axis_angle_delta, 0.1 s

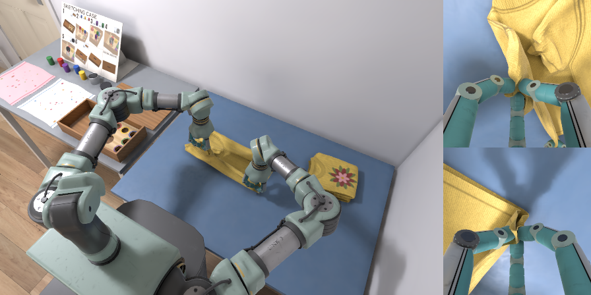R 533 -147 39, 0 0 -100, -100 0 0, 3, tips 0 -10 143, 8 4 142, -8 4 143. L 558 109 99, 0 0 -100, 100 0 0, 3, tips 0 10 143, 9 -4 142, -8 -4 142. Base. Camera -24 -304 1016, 53 30 -79, 50 -86 1

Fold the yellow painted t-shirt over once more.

right position: 0.1 0.0 -0.1; rotation: -0.02 0.95 -0.32 0.1; gripper: 1.0; thumb: 0.0 1.7 -1.0; index: -2.3 -1.2 -1.7; middle: 2.2 -1.2 -1.6
left position: 0.3 0.0 -0.4; rotation: 0.00 1.00 -0.04 0.2; gripper: 0.9; thumb: 0.0 -1.6 -1.0; index: -2.3 1.2 -1.7; middle: 2.2 1.2 -1.7
base: 0.0 0.0 0.0
